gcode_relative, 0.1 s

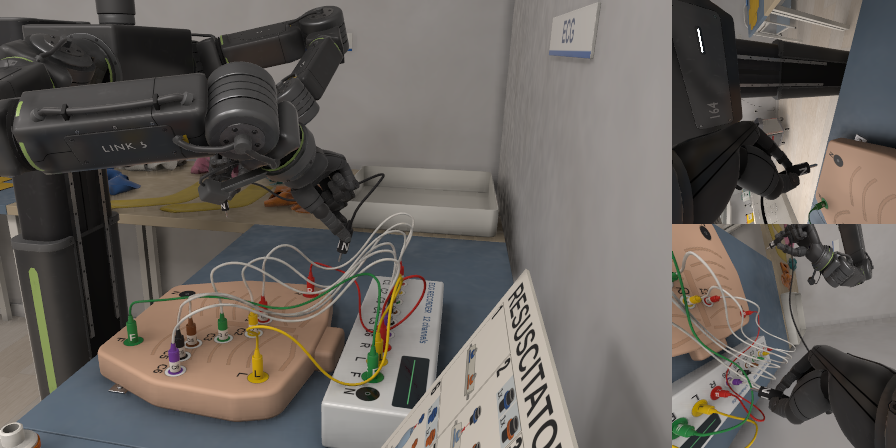R 536 -334 227, 56 12 -82, -15 99 4, 2, tips 13 28 104, 13 48 106, 5 38 53, -9 36 47, -18 35 43. L 277 -94 195, -2 -70 -71, 99 -10 7, 2, tips 14 -28 104, 13 -48 106, 6 -37 53, -8 -36 47, -18 -35 43. Base. Camera 661 -945 431, -20 93 -30, 98 22 0

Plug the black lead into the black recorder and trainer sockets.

T1 G91 G1 X7.7 Y-15.1 Z-19.3 A0.5 B-3.2 C0.4 S0.0
T2 G91 G1 X-7.8 Y-14.7 Z-17.1 A-0.7 B0.7 C0.6 S0.0
